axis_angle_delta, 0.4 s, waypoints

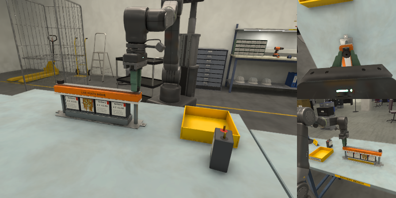R 594 163 155, 0 0 -100, 93 36 0, 26. Base. Camera 1039 566 321, -75 -58 -33, -62 78 3

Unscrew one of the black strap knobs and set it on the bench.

position: -0.1 0.0 0.1; rotation: 0.00 0.00 1.00 51.3; gripper: 0.0
